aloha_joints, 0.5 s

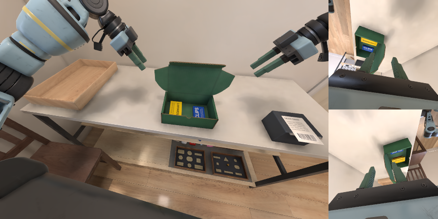R joints 131 32 -76 50 113 -94 -65, 670 -233 226, 4 54 -84, -100 3 -3, 47. L joints 126 42 -69 79 105 -86 -36, 624 200 224, 16 -50 -85, 97 25 3, 49. Torso joints 309. Base. Camera 220 18 428, 65 15 -74, 22 -98 0
[2.194, 0.724, -1.202, 1.377, 1.832, -1.499, -0.622, 0.45, 2.288, 0.561, -1.330, 0.868, 1.980, -1.638, -1.142, 0.43, 0.309, 0.000, 0.000, 0.000]

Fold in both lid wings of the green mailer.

[2.194, 0.728, -1.201, 1.381, 1.833, -1.498, -0.622, 0.45, 2.289, 0.563, -1.330, 0.875, 1.980, -1.637, -1.137, 0.43, 0.309, -0.018, 0.018, -0.015]
